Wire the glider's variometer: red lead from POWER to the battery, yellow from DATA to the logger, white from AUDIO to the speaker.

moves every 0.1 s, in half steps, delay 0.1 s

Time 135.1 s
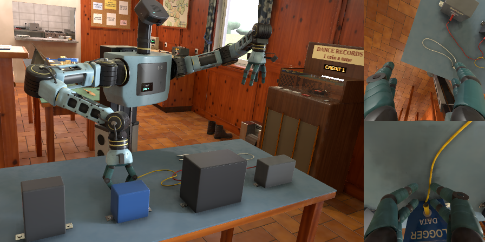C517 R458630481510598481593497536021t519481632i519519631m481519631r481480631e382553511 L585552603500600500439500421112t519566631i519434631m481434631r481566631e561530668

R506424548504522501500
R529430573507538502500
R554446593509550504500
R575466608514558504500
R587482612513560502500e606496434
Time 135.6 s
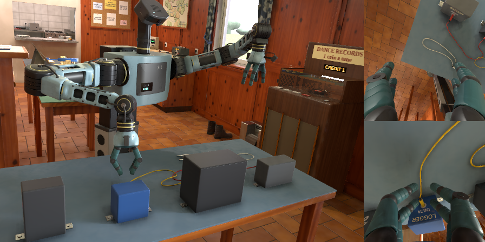C517 R462618493506598483599497517021t519481632i519519631m481519631r481481631e382552511 L584551603500600500439500421112t519566631i519434631m481434631r481566631e561530668

R591492615515562502500e619494437
R591496615515562500500e628492444
R590496616514562498500e630494454
R590498616513562496500e632494466
R592498617513562494500e633496476
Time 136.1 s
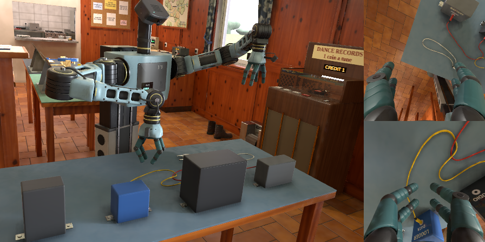C517 R481616517499600492596498471021t519481632i519519631m481519631r481481631e409551498 L585552603500600500439500421112t519566631i519434631m481434631r481566631e561530668

R592498617515562494500e632500487
R592498617514562492500e630502498
R590498618514562492500
R590498618514562490500
R590498618513562488500
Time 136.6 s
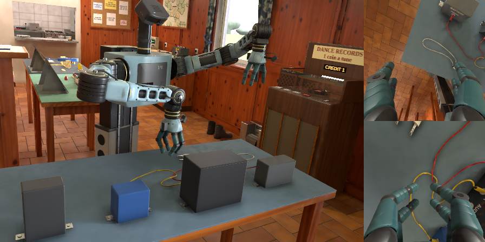C517 R497616537501600499578499438022t519481632i519519631m481519631r481481631e430551497 L585552603500600500439500421112t519566631i519434631m481434631r481566631e561530668

R590498618511562487500
R590500618511562487500e619512543
R588506618509562487500e614510548
R585516613508560485500
R568536591507548488500
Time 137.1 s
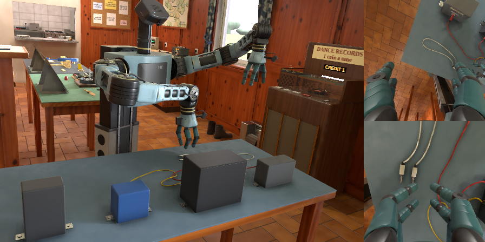C517 R517617562509599504542499409022t519481632i519519631m481519631r481481631e458553506 L585552604500600500439500421112t519566631i519434631m481434631r481566631e561530668

R548554565505532490500
R525558536
R511554518
R502536506
hold
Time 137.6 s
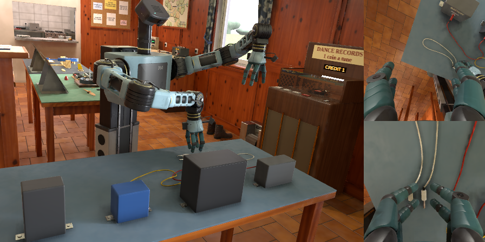C517 R523626570513599504529500404022t519481632i519519631m481519631r481481631e465559511 L585552604500600500439500421112t519566631i519434631m481434631r481566631e561530668

hold
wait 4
R498500499
R497500497
hold
R497500497
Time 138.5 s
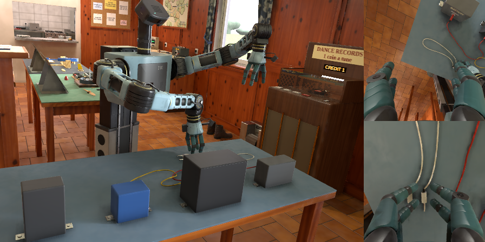C517 R523627570514599504529500404022t519481632i519519631m481519631r481481631e465560512 L585552604500600500439500421112t519566631i519434631m481434631r481566631e561531668

hold
hold
R496510501
R496520501
R497532503
R497538503500498500500
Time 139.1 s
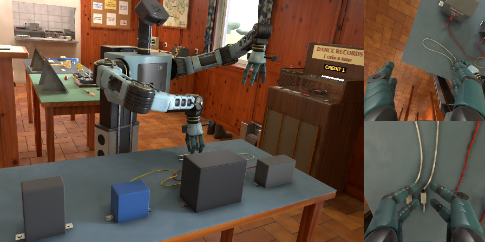C517 R523629570514599504529500404022t519481632i519519631m481519631r481481631e465561512 L585552604500600500439500421112t519566631i519434631m481434631r481566631e561531668

R497538503
R496534501
R496526501
R498518501
hold
